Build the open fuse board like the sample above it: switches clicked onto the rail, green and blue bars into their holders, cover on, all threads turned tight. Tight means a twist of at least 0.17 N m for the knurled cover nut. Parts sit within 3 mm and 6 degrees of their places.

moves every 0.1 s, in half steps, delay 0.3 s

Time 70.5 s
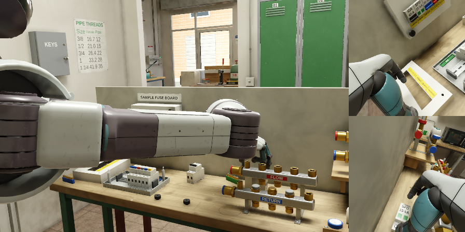C511 R575613551516595527585500447047t522511654i521604655m508555593e535552437 L396606600500600500438500422047t521489654i521396655m508446593e275529534

R504528502502500500500t500504500i500495500
R504528502t499504500i500495500
R502526500i500495500
R500516500t500504500i501495500
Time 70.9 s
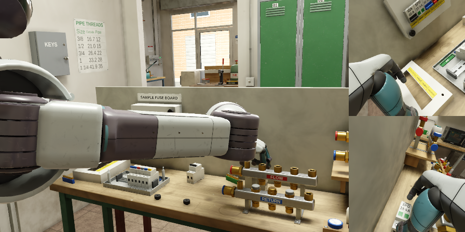C511 R575616551516595527585500447042t522515654i521600655m508555593e534554438 L396606600500600500438500422047t521489654i521396655m508446593e275529534

Rt500504500i500495500
Rt500504500i500495500
Rt500499500i500495500
Ri501494500
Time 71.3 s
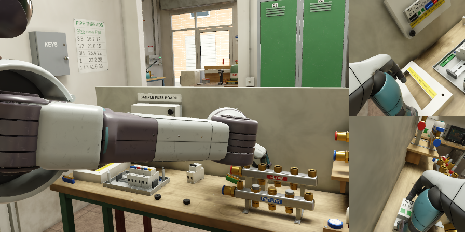C511 R576621551516595527585501447034t521520654i521594655m508554593e533556438 L396606600500600500438500422047t521489654i521396655m508446593e275529534

Rt500502500i500498500
Rt501512498i501490498m500500498
R500502500t501522496i502483496m500499496
Rt502527495i503478494
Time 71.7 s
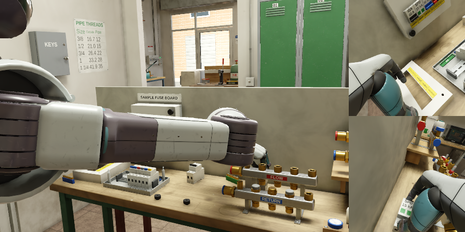C511 R576621551516595527585501447032t521520654i522589655m508554593e533556438 L396606600500600500438500422047t521489654i521396655m508446593e275529534

Rt502526495m500500496
Rt502527495i503476494m500500496
Rm500500496
Ri504477494m500500496
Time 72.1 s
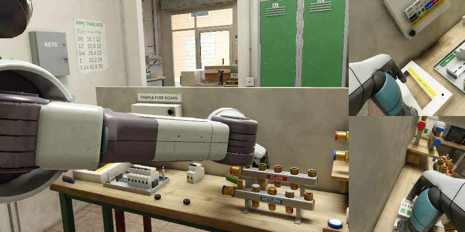C511 R576621551516595527585501447029t521521653i522588655m509554590e533556438 L396606600500600500438500422047t521489654i521396655m508446593e275529534

hold
Rm500500496
hold
Rt503527494m500500497
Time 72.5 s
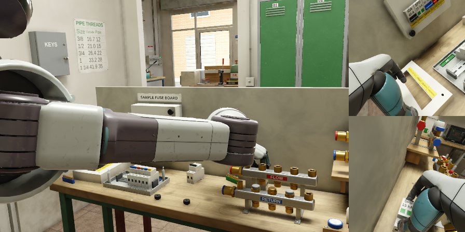C511 R576621551516595528585501447029t521521654i522587655m509554585e534556438 L396606600500600500438500422047t521489654i521396655m508446593e275529534

Rm500501498
hold
Rt504527494m500502498
hold
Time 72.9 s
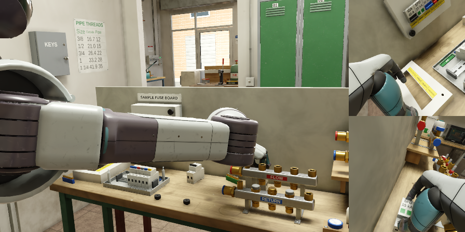C511 R576621551516595527585501447029t520521654i523587655m509554581e534556438 L396606600500600500438500422047t521489654i521396655m508446593e275529534

R498488502e502486502
R494468502500498500500
R476446507500492500500
R450438510500482500500
R424442514500474500500
R410454517500468500500e513476484
